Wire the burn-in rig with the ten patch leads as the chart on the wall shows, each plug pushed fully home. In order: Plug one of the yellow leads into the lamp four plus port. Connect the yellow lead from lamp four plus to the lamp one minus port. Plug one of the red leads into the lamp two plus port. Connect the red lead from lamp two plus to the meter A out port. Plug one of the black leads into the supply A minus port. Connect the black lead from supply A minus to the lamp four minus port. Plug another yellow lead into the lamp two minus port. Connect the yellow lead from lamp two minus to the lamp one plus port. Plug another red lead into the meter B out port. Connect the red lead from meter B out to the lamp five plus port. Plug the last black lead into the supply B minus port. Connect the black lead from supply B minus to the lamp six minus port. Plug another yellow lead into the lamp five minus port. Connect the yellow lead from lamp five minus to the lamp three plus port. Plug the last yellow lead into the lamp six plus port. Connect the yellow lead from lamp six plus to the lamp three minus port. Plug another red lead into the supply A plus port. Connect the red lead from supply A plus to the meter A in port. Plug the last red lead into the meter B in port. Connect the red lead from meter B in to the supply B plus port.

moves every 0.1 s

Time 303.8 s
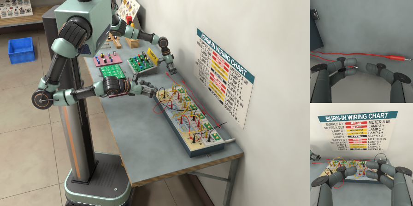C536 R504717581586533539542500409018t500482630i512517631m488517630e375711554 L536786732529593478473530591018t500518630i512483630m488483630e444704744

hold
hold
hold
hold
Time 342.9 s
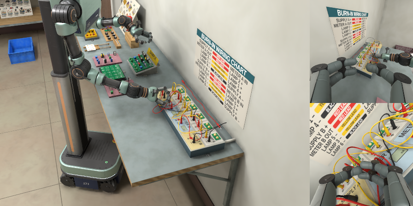C536 R527772639593533515490563423000t500493630i512506631m488499629e400723642 L494717716566532432428500430018t500518629i512483631m488483630e384710789

R499507499
R499506499t500509493i500491495m500496497
R500506500t500511492i500489494m500494496
Rt500510493m500495497
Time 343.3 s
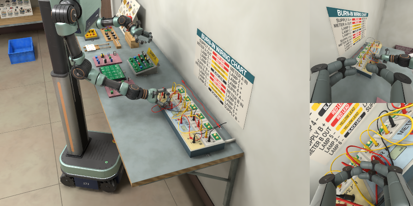C536 R527774639593533515490563423000t500493630i512506631m488499629e401723641 L494717716566532432428500430018t500518629i512483631m488483630e384710789

Rt500511492m500495496
Rt500512491i500488493m500493496
Rt500514489i500487492m500492494
R499502500500500501500t500516487i500485490m500491493
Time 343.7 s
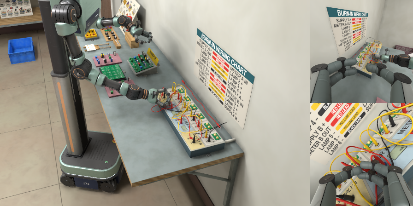C536 R527774639593533515490563423000t500493630i512505631m488498629e401723641 L494717716566532432428500430018t500518629i512483631m488483630e384710788

R499502500499500504500
R498502500499500507500i500485491
R498502500499500509500
R498502500499500510500
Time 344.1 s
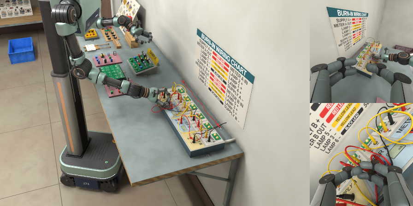C536 R527775639590542514484561422000t500493630i512505631m488498629e401722642 L494717716566532432428500430018t500518629i512483631m488483630e384710788

R498503500498500513500
R498503499498500516500
R497504497498500514500
R497507497498500508500
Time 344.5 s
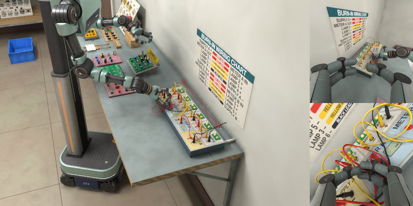C536 R527776639581557513474555420000t500493630i512505631m488498629e404722643 L494717716566532432428500430018t500518629i512483631m488483630e384710788

R496510497
R495512498500500502500
R495515498
R496516498
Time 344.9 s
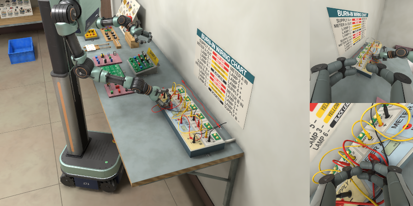C536 R527777638581557513474555420000t500493630i512505631m488498628e405722642 L494717716566532432428500430018t500518629i512483631m488483630e384710788

R496515499
hold
R496512499
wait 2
R497505499500500501500
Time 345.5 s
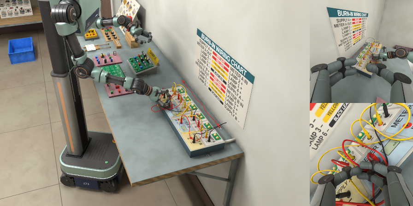C536 R527778638581557513474554420000t500492630i512504630m488497628e405722642 L494717716566532432428500430018t500518629i512483631m488483630e384710788

R498499500500500500500t500517488m500493494
R499498500t500511492i500492495m500499497
Rt500499497i500503498m500510500
R498498499t500490500i500511500m500518502
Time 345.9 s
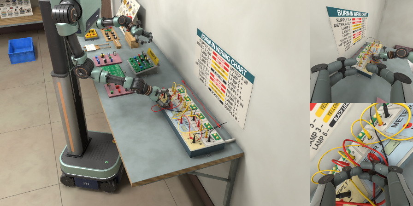C536 R527778638581557513474554420000t500492628i512506630m488502628e404722643 L494717716566532432428500430018t500518629i512483631m488483630e384710789

Rt500488501i500512500m500517502
Rt500488502i500512501m500516502
Rt500496501i500509501m500512502
Ri500507501m500510502
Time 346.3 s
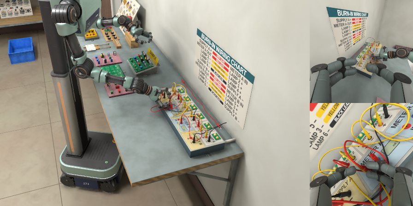C536 R527777638581557513474554420020t500481630i512518630m488518630e404722643 L494717716566532432428500430018t500518629i512483631m488483630e384710789

Rt500501500i500505501
hold
R498501499i500502501m500504501
R497501499i500501501
R496501499m500503501
R494499499i500500501m500502502
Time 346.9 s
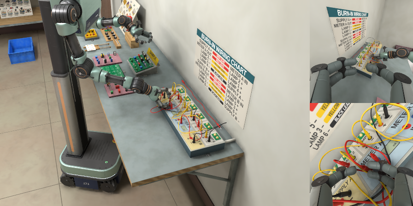C536 R527777638581557512474554420021t500481630i512520630m488520630e403722643 L494717716566532432428500430018t500518629i512483631m488483630e384710789

R492496498i500500501 L500500500501501500500
R486488498i500499501m500501502 L505504507506504500500
R480477498500500499500m500500501 L511509515512508499500
R473465500498498498500i500498500m500497500 L516514523520514499500
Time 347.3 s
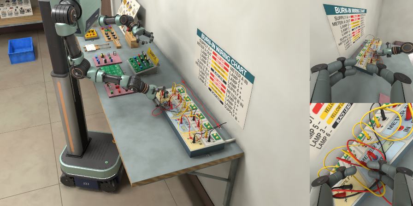C536 R521772637581557512474554420021t500481630i512519631m488521632e397723644 L496719718562538431424506435018t500518629i512483631m488483630e392707798

R468456501496496496500i500498499m500496498 L520518529527519499500
R465453502493492494500 L521520532531521500500
R463452502490488491500m500498499 L520520533532522501500
R462451502487485488500 L519521534533523502500
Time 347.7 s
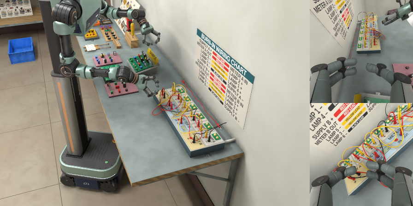C536 R507753639584552516487547413019t500481630i512517631m488517630e380722645 L505728732542566438410528468018t500518629i512483631m488483630e414700810

R462452503485484487500 L517522535532523503500
R463451505484482486500 L516524537532524503500
R464452505484481486500 L515525538532525504500
R466454505484481486500 L514527540532526505500
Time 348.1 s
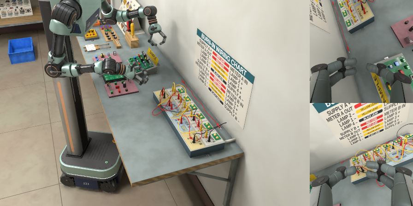C536 R492733641587541526516526405018t500481630i512517631m488517631e363719638 L512739748521590462405529515018t500518629i512483631m488483630e429708799

R469458504484483486500 L512529541530526506500
R473465503486485488500 L509531544530527507500
R480474503490488491500 L507531546528528506500
R489485502494493494500 L504532548526529506500
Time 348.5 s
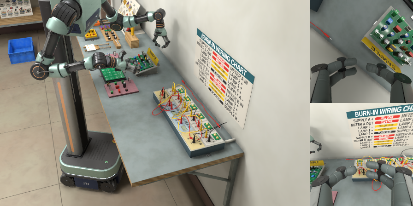C536 R481718643586534537539502408018t500481630i512517631m488517631e352711618 L517752767505600497419506558018t500518629i512483631m488483630e439712786

R496494501 L501533549524529506500
L498533550523530505500
L496531546520528503500
L494526538515523501500
